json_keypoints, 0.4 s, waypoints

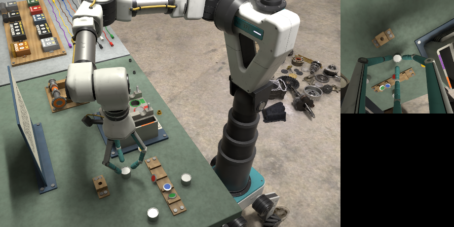R 539 28 50, 0 0 -100, -94 -35 0, 34, tips 0 -23 200, 20 12 200, -20 12 200. Camera 760 571 777, -42 -60 -68, -82 57 0
{"arm": {"points": [539.1, 27.4, 169.9, 564.6, 36.9, 50.0, 514.1, 18.3, 49.9], "thumb": [0.0, -23.3, 199.8], "index": [20.2, 11.7, 199.7], "middle": [-20.0, 11.7, 199.5]}}

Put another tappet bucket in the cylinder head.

{"arm": {"points": [539.2, 27.9, 145.0, 569.0, 39.0, 25.1, 509.9, 17.2, 25.0], "thumb": [0.0, -28.3, 199.8], "index": [24.2, 13.7, 199.7], "middle": [-24.0, 13.7, 199.5]}}
